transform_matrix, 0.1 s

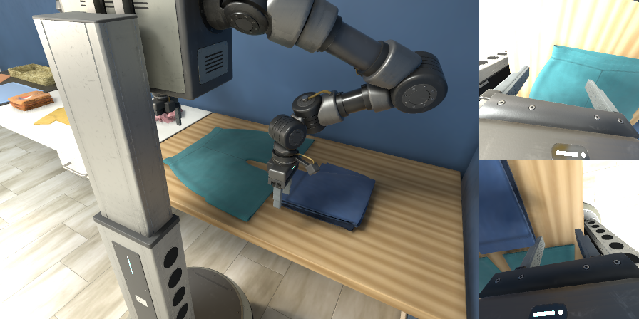R 131 -330 922, 0 0 -100, -100 0 0, 60. L 264 203 967, 0 0 -100, 99 -12 0, 110. Base. Camera -503 -544 1460, 74 41 -53, 48 -88 -1
right matrix: 0.002 -1.000 -0.001 0.131 -1.000 -0.002 -0.004 -0.330 0.004 0.001 -1.000 0.922; gripper: 0.060
left matrix: 0.119 0.993 -0.001 0.264 0.993 -0.119 -0.003 0.203 -0.003 0.000 -1.000 0.967; gripper: 0.110
base: 0.000 0.000 0.000

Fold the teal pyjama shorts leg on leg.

right matrix: 0.001 -1.000 0.000 0.131 -1.000 -0.001 -0.004 -0.330 0.004 0.000 -1.000 0.922
left matrix: 0.119 0.993 -0.001 0.265 0.993 -0.119 -0.002 0.202 -0.002 -0.001 -1.000 0.967
base: 0.003 0.000 0.051
